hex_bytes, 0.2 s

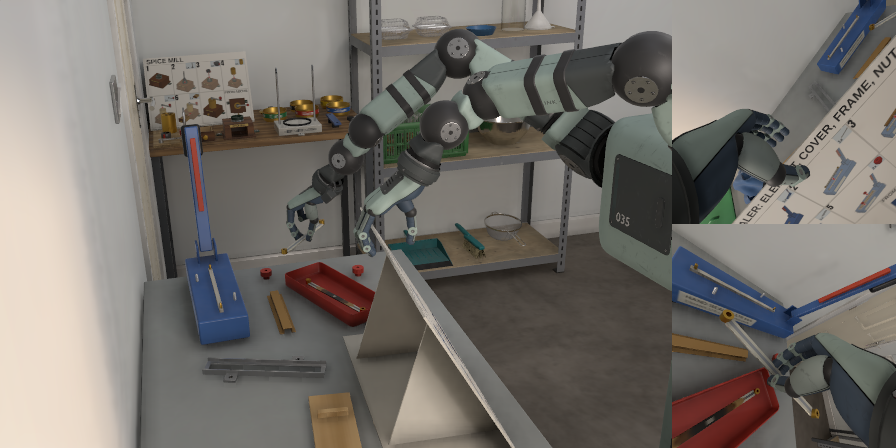R -90 615 1471, 0 100 0, -91 0 40, 8, tips 12 29 105, 20 50 105, 5 50 106, -8 36 47. L 66 468 1085, 10 99 6, 99 -11 9, 49, tips 12 -9 104, 17 -70 105, 4 -70 105, -11 -71 102. Base. Camera 755, -1 37 93, 100 4 0

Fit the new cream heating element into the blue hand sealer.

7FE804803800800800FFF8008008008008008008008008008008008007A58956A89297E289762F800800800800800800800800800800800800800800800
